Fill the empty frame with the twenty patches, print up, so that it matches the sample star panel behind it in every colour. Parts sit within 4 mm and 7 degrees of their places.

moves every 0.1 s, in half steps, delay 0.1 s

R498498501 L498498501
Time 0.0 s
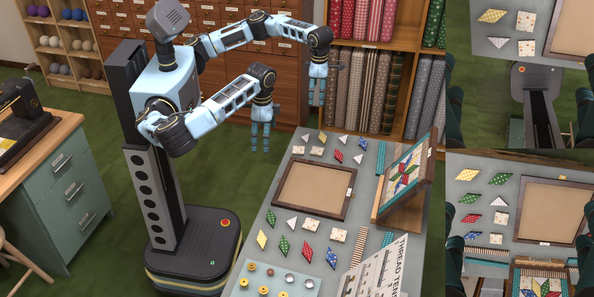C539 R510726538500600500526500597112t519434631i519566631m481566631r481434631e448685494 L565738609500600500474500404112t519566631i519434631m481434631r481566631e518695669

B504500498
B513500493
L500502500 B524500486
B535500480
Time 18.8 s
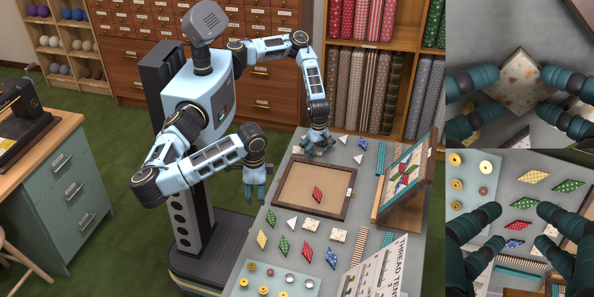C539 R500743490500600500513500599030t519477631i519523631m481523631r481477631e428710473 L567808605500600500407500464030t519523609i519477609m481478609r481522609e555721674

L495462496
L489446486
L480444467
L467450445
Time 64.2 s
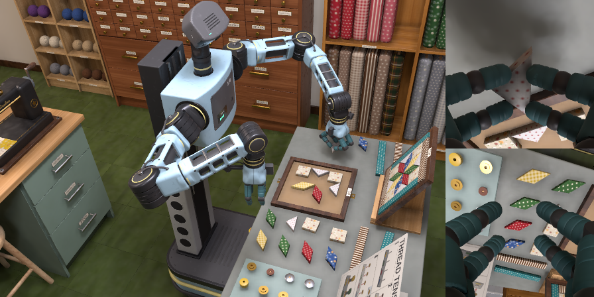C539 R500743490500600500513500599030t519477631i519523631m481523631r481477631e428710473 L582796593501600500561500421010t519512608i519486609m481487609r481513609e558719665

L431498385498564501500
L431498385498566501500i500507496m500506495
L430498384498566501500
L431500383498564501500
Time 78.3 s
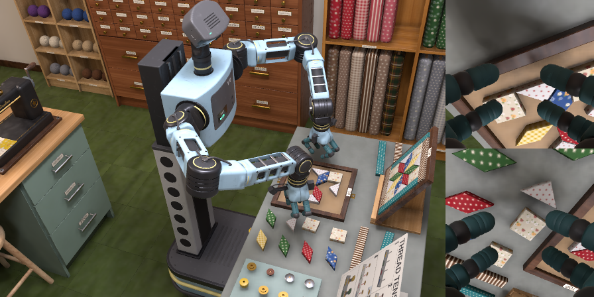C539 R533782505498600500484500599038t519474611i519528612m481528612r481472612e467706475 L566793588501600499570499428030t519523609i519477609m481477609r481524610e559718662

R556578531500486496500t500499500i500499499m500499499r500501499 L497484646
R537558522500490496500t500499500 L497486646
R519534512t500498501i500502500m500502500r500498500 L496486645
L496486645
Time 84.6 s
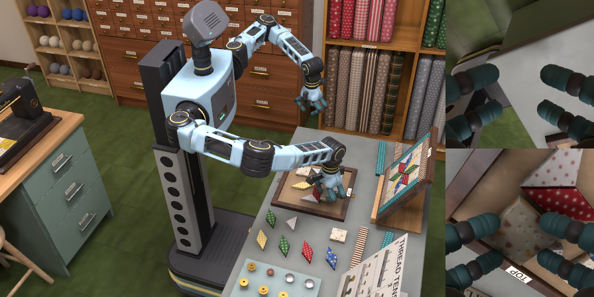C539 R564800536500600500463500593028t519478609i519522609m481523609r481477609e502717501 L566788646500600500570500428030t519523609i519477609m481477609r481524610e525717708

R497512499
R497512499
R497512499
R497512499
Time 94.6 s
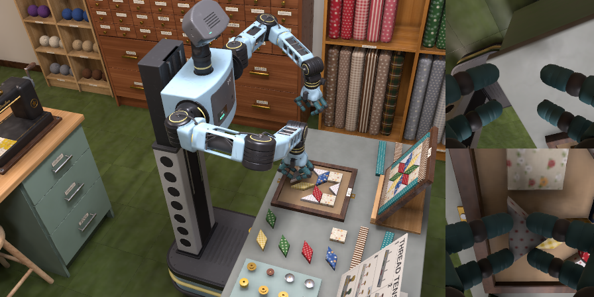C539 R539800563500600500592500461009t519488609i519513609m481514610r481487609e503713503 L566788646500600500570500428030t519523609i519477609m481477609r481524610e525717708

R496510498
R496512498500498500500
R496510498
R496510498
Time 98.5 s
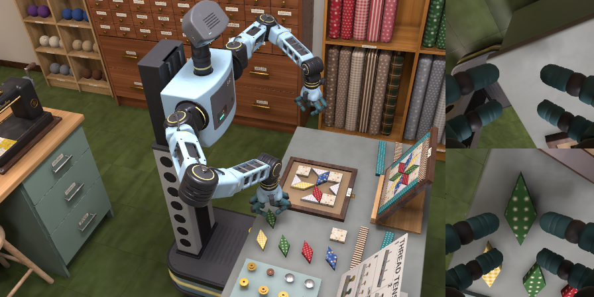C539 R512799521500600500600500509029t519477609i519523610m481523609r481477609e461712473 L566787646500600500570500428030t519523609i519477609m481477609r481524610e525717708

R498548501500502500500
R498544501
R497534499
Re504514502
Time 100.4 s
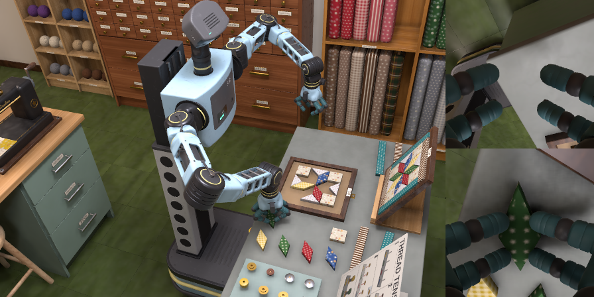C539 R512808521500600500600500508015t519484610i519515610m481515610r481485610e464716474 L566787646500600500570500428030t519523609i519477609m481477609r481524610e525717708

Rt500504497i500493495m500494495r500506495
R497498499i500494496m500495496r500505496
R497484499i500494497
R500466500500502500500
R509448506500514500500
R522438513500530500500
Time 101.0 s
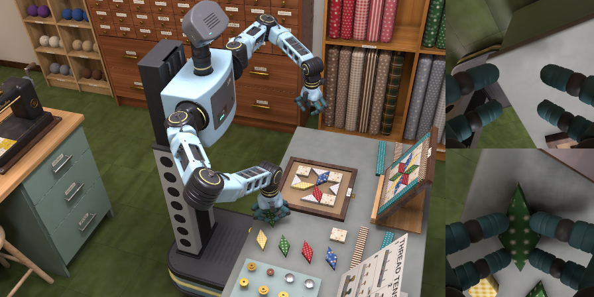C539 R512806521500600500600500508015t519484609i519515610m481515609r481485609e463716474 L566787646500600500570500428030t519523609i519477609m481477609r481524610e525717708

R537446519500552500500i500493496m500494496r500506496
R552460527500570500500
R562478533500586500500t500505497i500492495m500493495r500507496
R568490536500594500500
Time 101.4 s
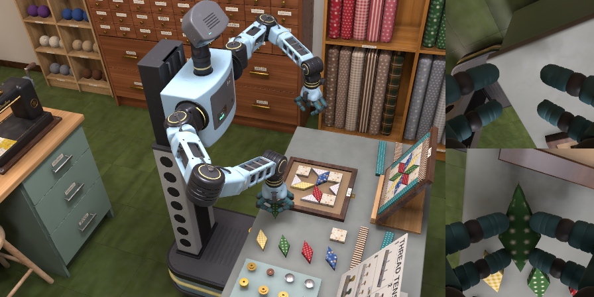C539 R517797524500600500599500483014t519484609i519515610m481516609r481485609e467713475 L566787646500600500570500428030t519523609i519477609m481477609r481524610e525717708

R569496538500596500500
R569498538501598497500e569504538
R569498538501598497500
R571498537501598497500
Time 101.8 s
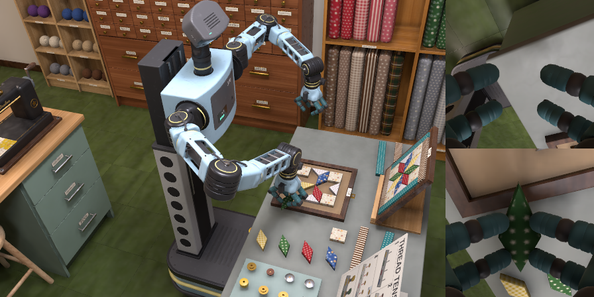C539 R529796530499600500575501434014t519485609i519515610m481515609r481485609e478714480 L566787646500600500570500428030t519523609i519477609m481477609r481524610e525717708

R571500537499598498500
R571500537499598498500
R569500538499598498500
R569498538501598497500
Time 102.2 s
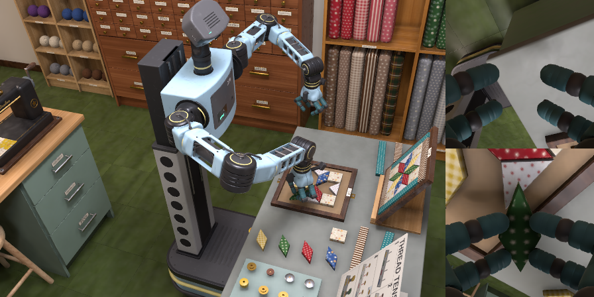C539 R541796536499600500528500404014t519485609i519515610m481515609r481485609e489715487 L566788646500600500570500428030t519523609i519477609m481477609r481524610e525716708

R571498537501598497500
R571500537501598497500
R568504536499596498500e545510559
R565508533499590498500e544510562
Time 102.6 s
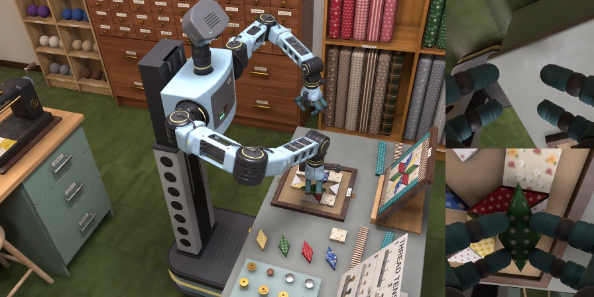C539 R554796542499600500472500404014t519485609i519515610m481515609r481485609e498718495 L566788646500600500570500428030t519523609i519477609m481477609r481524610e525716708

R550518526499572498500
R536522518498552497500
R519518507500530496500
R507510503
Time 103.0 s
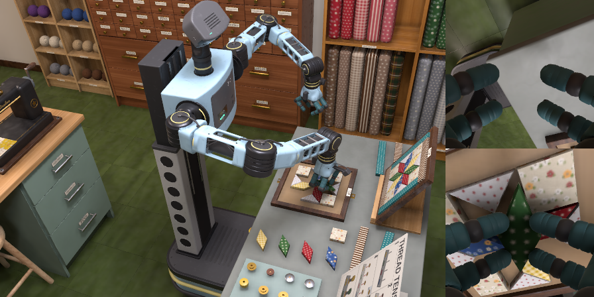C539 R563798547499600500433499426014t519485609i519515610m481515609r481485609e504720504 L566788646500600500570500428030t519523609i519477609m481477609r481524610e525717708

Rt500504498i500493496r500506497
Ri500494496m500494496r500505497
hold
hold
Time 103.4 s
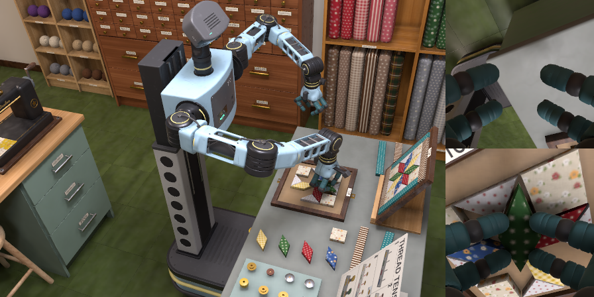C539 R564800547500600500428500430014t519484609i519515610m481515609r481485609e504721505 L566788646500600500570500428030t519523609i519477609m481477609r481524610e525717708

R499500498
R499504498
R498508497
R498510497
R498512497
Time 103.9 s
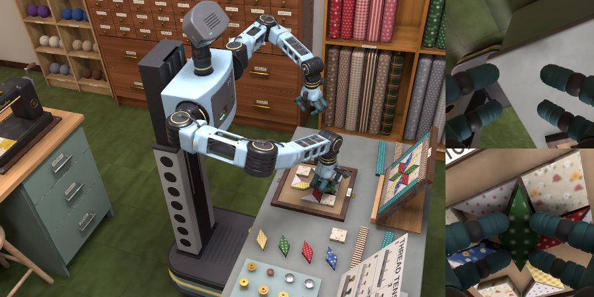C539 R564801547500600500428500430014t519484609i519515610m481515609r481485609e504721505 L566788646500600500570500428030t519523609i519477609m481477609r481524610e525717708

R497510499
R497510499
R497512499
R497512499
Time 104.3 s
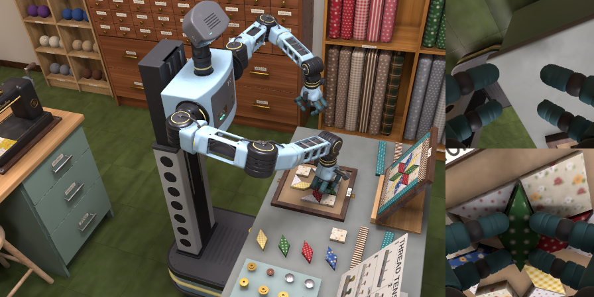C539 R565803547500600500428500430014t519484609i519515610m481515609r481485609e505722506 L566788646500600500570500428030t519523609i519477609m481477609r481524610e525717708

R497512499
R497508499
hold
hold
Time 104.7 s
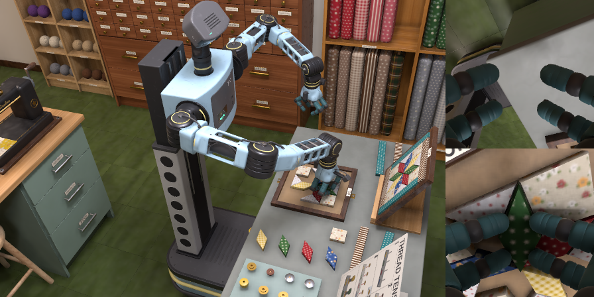C539 R564805547500600500429500430014t519484609i519515610m481515609r481485609e505723506 L566788646500600500570500428030t519523609i519477609m481477609r481524610e525717708

hold
Rt500503498i500495497m500495497r500504498
Rt500501499i500498499m500498499r500501499
R499496498t500499500i500501500m500501500r500499500
R499494498t500497500i500503500m500503500r500497500
R499482498t500495500i500506500m500506500r500495500
R498470497500502500500t500491500i500510500m500509500r500491500
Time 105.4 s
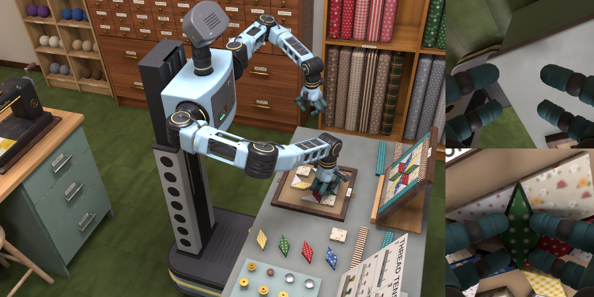C539 R565804547500600500428500430016t519484609i519516610m481516609r481484609e505723506 L566788646500600500570500428030t519523609i519477609m481477609r481524610e525717708

R498462480500504500500t500493500i500508500r500493500
R500458461500510500500
R500466427501516502500
R501474401501522502500
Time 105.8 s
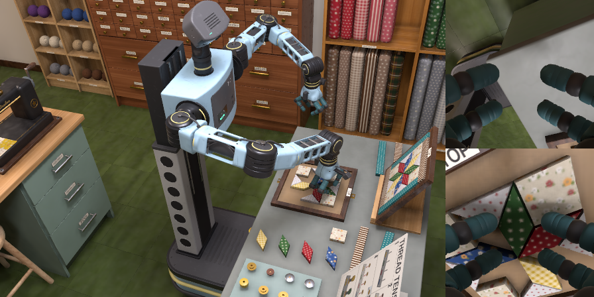C539 R565799544501600500427500432033t519475610i519525610m481524609r481476609e504721504 L566788646500600500570500428030t519523609i519477609m481477609r481524610e525717708

R501486382501526502500i500500499
R502492372500528500500
R501498371498530501500
R501500371498530501500
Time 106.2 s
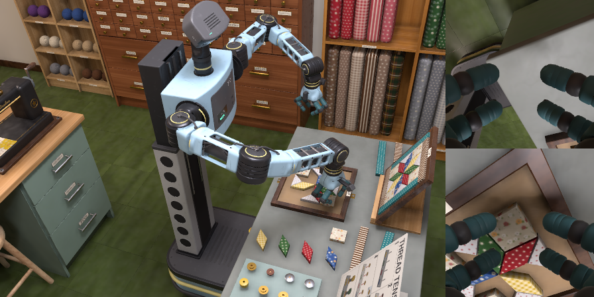C539 R565796527500600501418500443034t519475610i519525609m481525609r481475609e498719496 L566788646500600500570500428030t519523609i519477609m481477609r481524610e525717708

R502502375498528501500
R502506384499526498500
R501510408499520498500
R500512434499514498500
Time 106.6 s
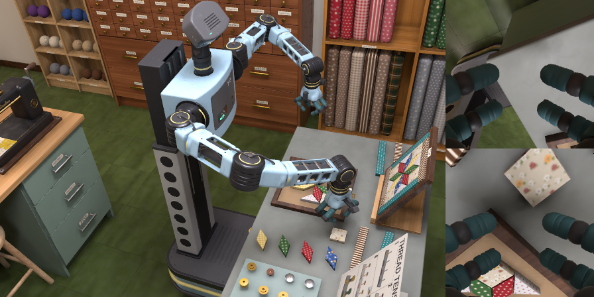C539 R566796506499600501410500457034t519475610i519525609m481525609r481475609e494720491 L566788646500600500570500428030t519523609i519477609m481477609r481524610e525717709

R500510465
R498506485
hold
hold
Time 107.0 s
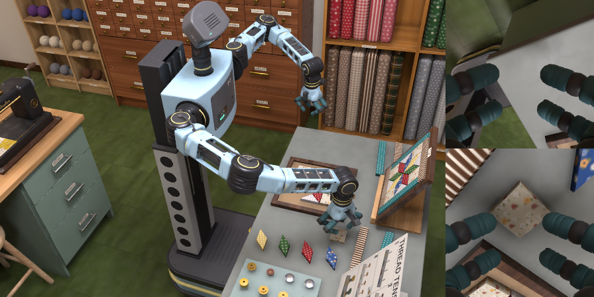C539 R566798498500600500407500462034t519475610i519525609m481525609r481475609e493721490 L566788646500600500570500428030t519523609i519477609m481477609r481524610e525717709

hold
R499510498500502500500t500499501i500502501m500501501r500498501
R498524497
R499540498
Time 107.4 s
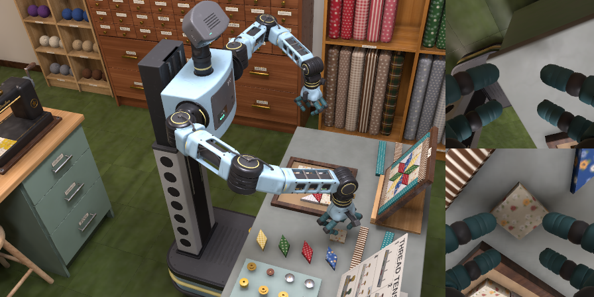C539 R566799497500600500407500463034t519475610i519525609m481525609r481475610e492722490 L566787646500600500570500428030t519523609i519477609m481477609r481524610e525717708

R499546498i500501501m500501501
R497542499
R497532499
R497520499
